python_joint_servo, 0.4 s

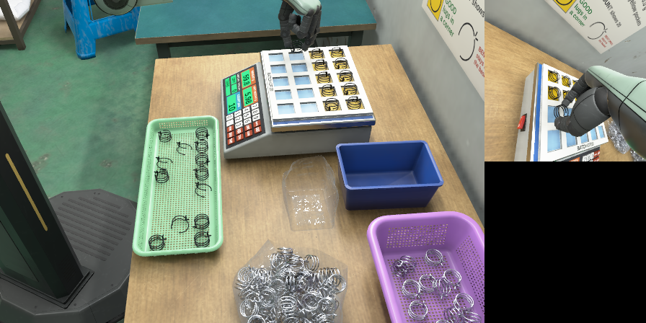R joints 51 37 71 -30 -84 33, 435 -600 160, -19 0 -98, -2 -100 0, 14, tips 19 33 149, 20 77 150, 8 53 78, -13 50 70. Torso joints 654. Base. Camera -580 -956 822, 62 33 -71, 43 -90 -4
arm.servo_j([0.895, 0.647, 1.243, -0.530, -1.470, 0.572])
arm.gripper.move(0.014)
arm.move_thumb(0.019, 0.033, 0.149)
arm.move_index(0.020, 0.077, 0.150)
arm.move_middle(0.008, 0.053, 0.078)
arm.move_ring(-0.013, 0.050, 0.070)
torso.move(0.654)
base.move(0.000, 0.000, 0.000)

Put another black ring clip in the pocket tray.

arm.servo_j([0.894, 0.643, 1.214, -0.532, -1.441, 0.590])
arm.gripper.move(0.000)
arm.move_thumb(0.019, 0.035, 0.149)
arm.move_index(0.020, 0.075, 0.150)
arm.move_ring(-0.013, 0.051, 0.070)
